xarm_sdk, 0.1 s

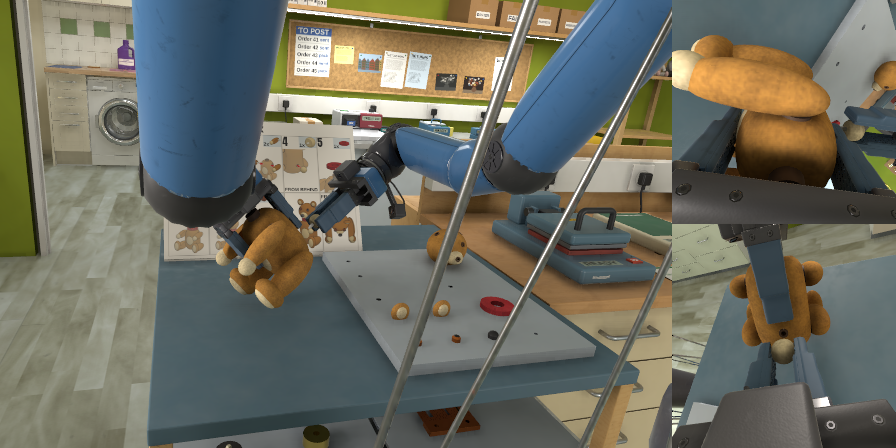R 571 -123 148, -15 82 -55, 97 2 -22, 21. L 564 -36 126, -16 -62 -77, 15 -78 60, 81. Base. Camera -154 304 417, 80 -51 -31, -51 -86 8
right.set_servo_cartesian([570.6, -123.3, 148.2, -158.1, -53.3, 73.4])
right.set_gripper_position(192)
left.set_servo_cartesian([563.9, -35.9, 126.3, 141.8, 12.6, 1.2])
left.set_gripper_position(733)
base.move(0.0, 0.0, 0.0)

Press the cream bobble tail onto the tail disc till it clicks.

right.set_servo_cartesian([570.1, -123.2, 147.5, -158.1, -53.3, 73.4])
right.set_gripper_position(0)
left.set_servo_cartesian([563.7, -36.1, 127.2, 141.8, 12.6, 1.2])
left.set_gripper_position(646)
base.move(0.0, -0.2, 0.0)
